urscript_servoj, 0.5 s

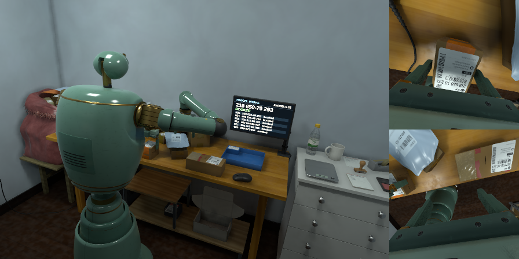R joints 75 62 -57 128 136 -133 111, 395 -269 228, 1 1 -100, 1 -100 -1, 102. L joints 64 8 -73 92 100 -126 120, 435 -12 73, 0 1 -100, 1 -100 -1, 95. Torso joints 289. Base. Camera -841 -787 786, 87 32 -37, 37 -93 6
servoj([1.3064, 1.0740, -1.0028, 2.2334, 2.3700, -2.3130, 1.9369]) # right
rq_move(17) # right
servoj([1.1233, 0.1398, -1.2721, 1.6066, 1.7383, -2.2004, 2.0982]) # left
rq_move(34) # left
set_torso([0.289])
set_base([0.000, 0.000, 0.0000])

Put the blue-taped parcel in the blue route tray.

servoj([1.2807, 0.1758, -1.2960, 1.6959, 1.9571, -2.2639, 2.2321]) # left
